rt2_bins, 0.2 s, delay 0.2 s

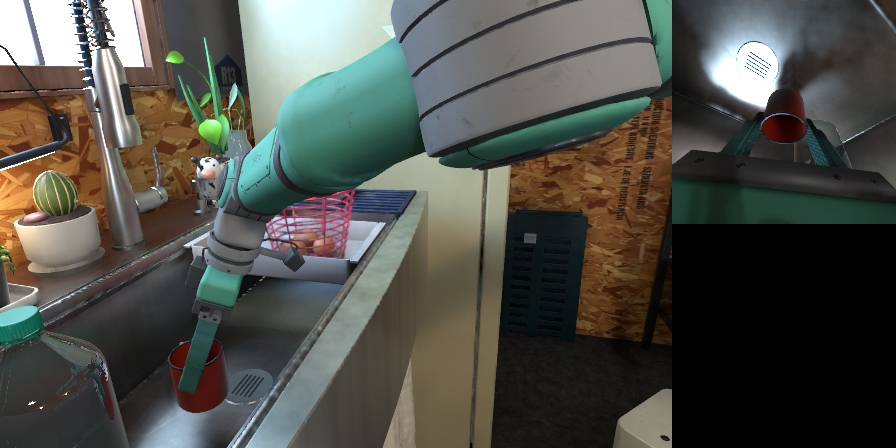R 634 -360 847, 37 -16 -91, 39 92 0, 74. Camera 681 205 1222, -43 -85 -32, -88 47 -6

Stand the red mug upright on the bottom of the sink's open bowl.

0 128 128 124 128 128 128 136
